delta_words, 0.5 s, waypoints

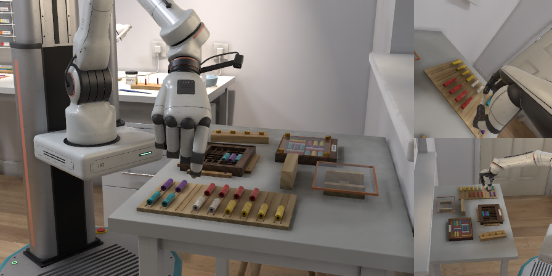R -21 322 908, -1 100 0, 4 0 -100, 20, tips 24 37 155, 24 95 156, 9 62 92, -14 58 82, -30 58 74. Base. Camera 377, 0 27 96, 100 -1 0

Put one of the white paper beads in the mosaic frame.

R right 30 up 2 away 81 ccw 23 close 14t500506498i501494498m500503497r499503497l500501498
